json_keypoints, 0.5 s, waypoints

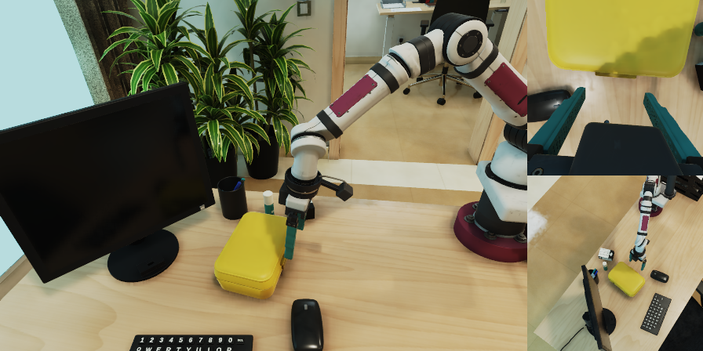R 462 180 855, 13 -2 -99, -13 -99 0, 80. Camera 372 705 1377, 22 -80 -55, -97 -22 -8
{"arm": {"points": [447.0, 182.6, 974.0, 468.4, 229.9, 854.8, 455.7, 130.8, 855.1]}}

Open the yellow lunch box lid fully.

{"arm": {"points": [456.9, 181.1, 936.2, 479.8, 228.6, 817.4, 467.3, 129.4, 817.4]}}
